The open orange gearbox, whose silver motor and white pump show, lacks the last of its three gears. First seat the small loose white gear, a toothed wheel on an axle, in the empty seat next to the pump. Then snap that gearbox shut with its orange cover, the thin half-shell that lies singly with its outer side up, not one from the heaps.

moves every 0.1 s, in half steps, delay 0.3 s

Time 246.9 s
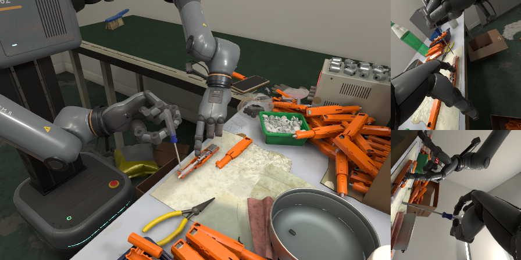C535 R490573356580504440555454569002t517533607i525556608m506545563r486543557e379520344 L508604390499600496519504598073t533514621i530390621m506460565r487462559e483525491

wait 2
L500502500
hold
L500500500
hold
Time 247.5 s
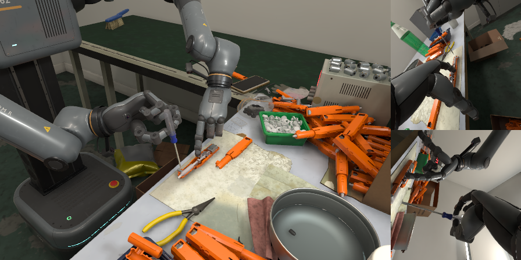C535 R490573356580504440555454569002t517533607i525556608m506545563r486543557e379520344 L508604390499600496519504598073t533514621i530390621m506460565r487462559e483525491

hold
hold
L502500501
hold
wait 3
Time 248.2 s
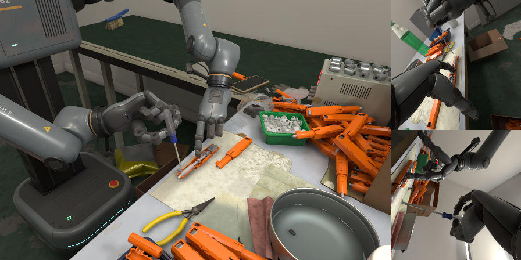C535 R490573356580504440555454569002t517533607i525556608m506545563r486543557e379520344 L509604390499600496519504598073t533514621i530390621m506460565r487462559e483525491

hold
L498498499
hold
hold
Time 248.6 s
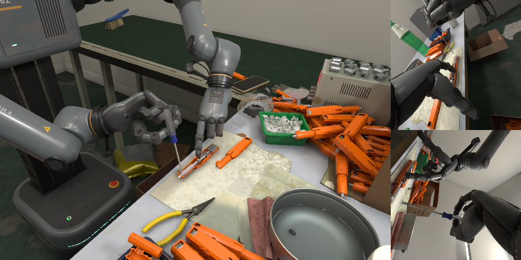C535 R490573356580504440555454569002t517533607i525556608m506545563r486543557e379520344 L509604390499600496519504598073t533514621i530390621m506460565r487462559e483525491

hold
Rt500506498i499494497 L500498500
hold
L500496500
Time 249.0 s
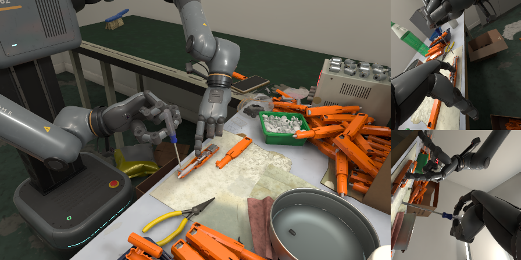C535 R490573356580504440555454569002t517533607i525556608m506545563r486543557e379520344 L508604390499600497519504598073t533514621i530390621m506460565r487462559e483525491

hold
L498498499
L498498499
L499496497
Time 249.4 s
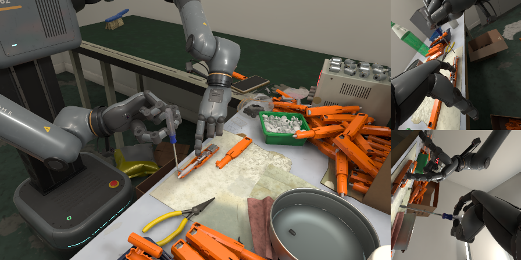C535 R490573356580504440555454569001t516533607i525556609m506545563r486543557e379520344 L508603390499600496519504598073t533514621i530390621m506460565r487462559e483525492

L499496497
L497498497
L497498497
L497496497
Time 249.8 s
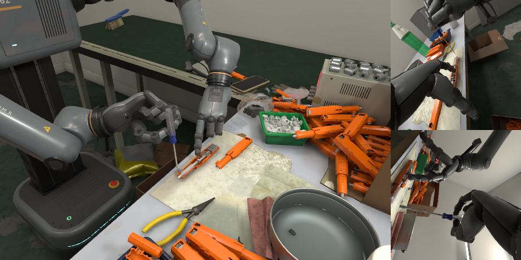C535 R490573356580504440555454569001t516533607i525556609m506545563r486543557e379520344 L508603390499600496519504598073t533514621i530390621m506460565r487462559e483524491

L497496497
L499498497
hold
hold
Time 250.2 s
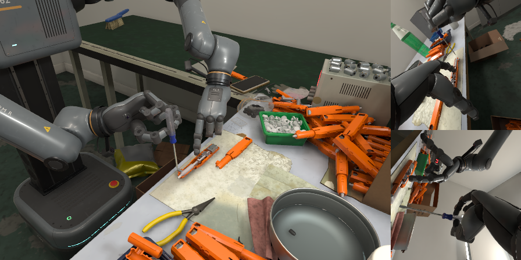C535 R490573356580504440555454569001t516533607i525556609m506545563r486543557e379520344 L507602389499600497519504598073t533514621i530390621m506460565r487462559e482524491

hold
R507498492511508504500
R513496481521516505500
R516494478523518506500
R516496478523518506500
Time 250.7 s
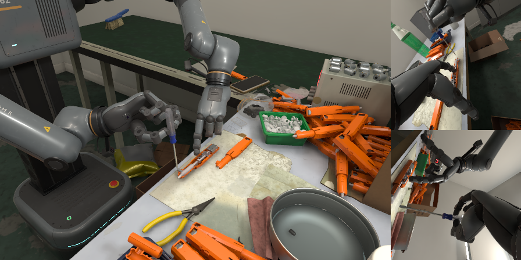C535 R491573355578507438557452566001t516533607i525556609m506545563r486543557e378520344 L507602389499600497519504598073t533514621i530390621m506460565r487462559e482524491

R516496478524520504500
R513498479523520506500
R513500481523518506500
R513500481524518504500t503506498e511496506
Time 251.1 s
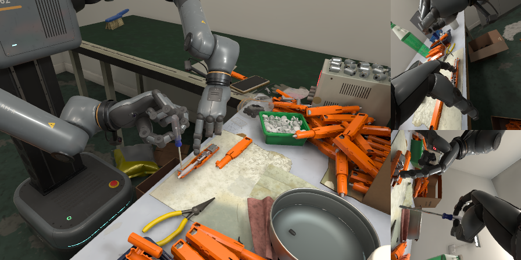C535 R494573350568522430568444548001t516533607i525556609m506545563r486543557e379521344 L507602389499600497519504598073t533514621i530390621m506460565r487462559e482524491

R511500479523520506500e513498506
R511500480523520506500e506502502 L500500500
R508504482523520506500e511500506
R508506482523520506500
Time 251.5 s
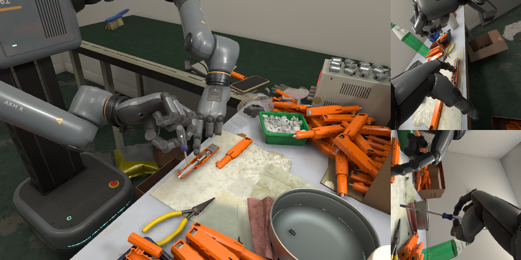C535 R496574345556538426576440527001t517533607i525556609m506545563r486543557e380521345 L508602389499600497519504598073t533514621i530390621m506460565r487462559e482524491

R510506482524518504500
R508506484524518504500
R506508483523520506500
R505510485523520506500
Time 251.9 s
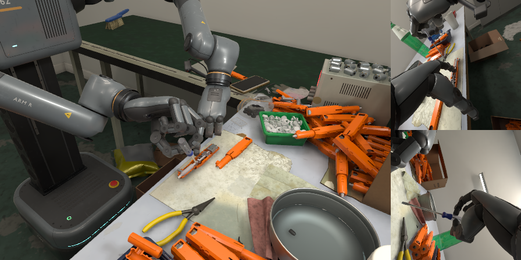C535 R498576341543554428581441504001t517533607i525556609m506545563r486543557e383522346 L508602389499600496519504598073t533514621i530390621m506460565r487462559e482524491

R506512487523518506500
R504512487523518506500
R504514489523518506500
R504514489524520504500
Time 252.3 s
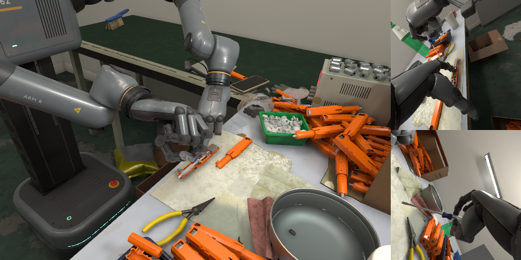C535 R499579338530568433582446481001t517533607i525556609m506545563r486543557e385523348 L508602389499600496519504598073t533514621i530390621m506460565r487462559e482524491

R504514489524520504500e516502510
R503516492523518506500e519496513
R503516492523518506500e517502512 Le501498496
R502516494523520506500
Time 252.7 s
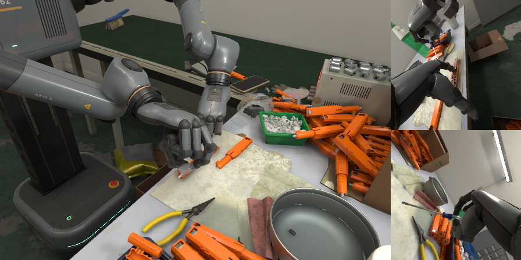C535 R499583336518581444580455460001t517533607i525556609m506545563r486543557e388524349 L507602389499600497519504598073t533514621i530390621m506460565r487462559e482524491

R500518494523520506500
R501520496523518506500
R501518496524518504500
R500518500523518506500
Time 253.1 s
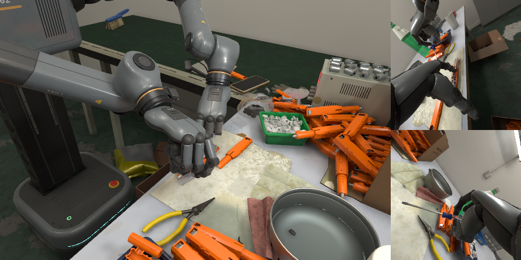C535 R499587335506590458574468441001t517533607i525556609m506545563r486543557e392525352 L507602389499600497519504598073t533514621i530390621m506460565r487462559e482524491

R500520500523520506500
R501520503523520506500
R499518502523518506500
R501518504524518504500
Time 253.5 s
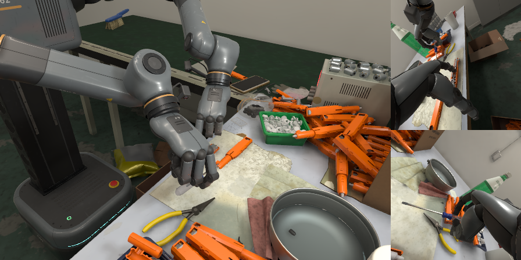C535 R499592335497597475566483426001t517533607i525556609m506545563r486543557e395527355 L507602389499600497519504598073t533514621i530390621m506460565r487462559e482524491

R501520504524518504500
R499518504521518505500
R499510504511512504500
R501502503504504501500
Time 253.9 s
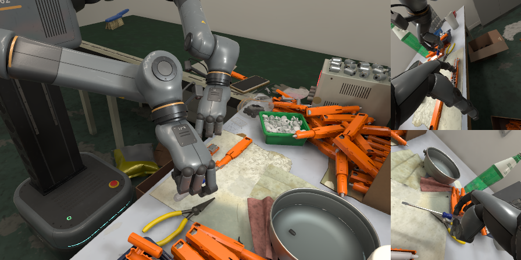C535 R499597336491599494555500416001t517533607i525556609m506545563r486543557e399530358 L507602389499600497519504598073t533514621i530390621m506460565r487462559e482524491

hold
hold
L500502500
L503502499
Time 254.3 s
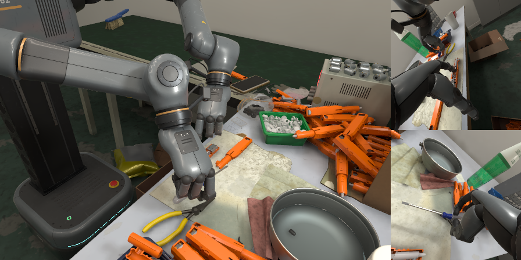C535 R499598337489599501550506414001t517533607i525556609m506545563r486543557e401532360 L507602389499600496519504598073t533514621i530390621m506460565r487462559e482524491

L504502499
L503502499
Rt501506498i500493496 L503504499
hold
L503502499
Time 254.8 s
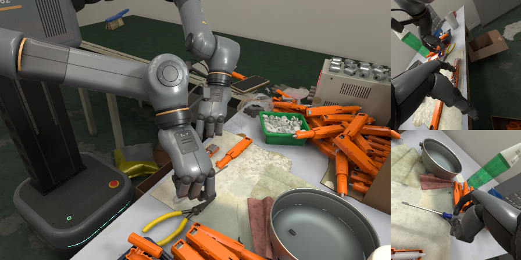C535 R499598337489599501550506414001t517533607i525556609m506545563r486543557e401532360 L508602389499600496519504598073t533514621i530390621m506460565r487462559e482524490

hold
L500502500
L500502500
L500502500
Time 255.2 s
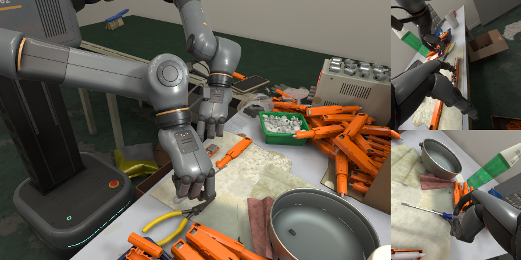C535 R499598337489599500550506414001t517533607i525556609m506545563r486543557e401532360 L509603388499600497519504598073t533514621i530390621m506460565r487462559e482525490

hold
hold
L499502502
hold
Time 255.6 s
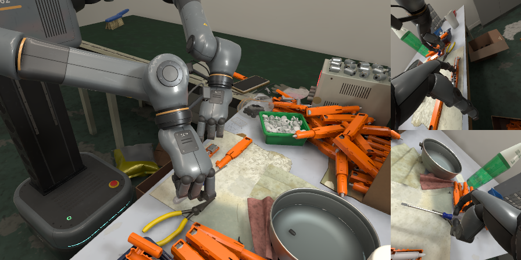C535 R499598337489599500550506414001t517533607i525556609m506545563r486543557e401532360 L509603388499600497519504598073t533514621i530390621m506460565r487462559e482525489

hold
hold
hold
L497498501
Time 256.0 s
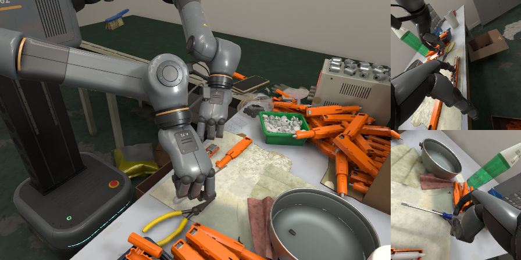C535 R499598337489599500550506414001t517533607i525556609m506545563r486543557e401532360 L509604388499600496519504598073t533514621i530390621m506460565r487462559e482525490

hold
hold
hold
L497500501
